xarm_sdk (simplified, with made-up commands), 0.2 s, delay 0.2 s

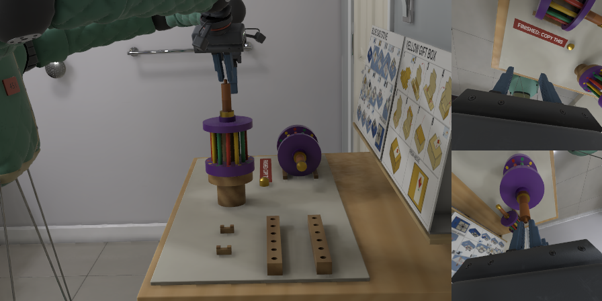R 691 -184 316, 11 41 -91, -96 27 0, 10. L 720 110 240, 0 0 -100, 0 -100 0, 53. Camera 646 -1591 509, 2 97 -26, 100 -4 -5
right.set_servo_cartesian([691.2, -184.0, 316.4, -180.0, 24.9, -105.5])
right.set_gripper_position(78)
left.set_servo_cartesian([720.1, 110.5, 240.0, 180.0, 0.0, 0.0])
left.set_gripper_position(409)

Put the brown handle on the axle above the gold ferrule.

right.set_servo_cartesian([690.7, -184.3, 304.0, -179.9, 24.9, -105.4])
left.set_servo_cartesian([719.8, 110.5, 240.2, 179.9, 0.0, 0.0])
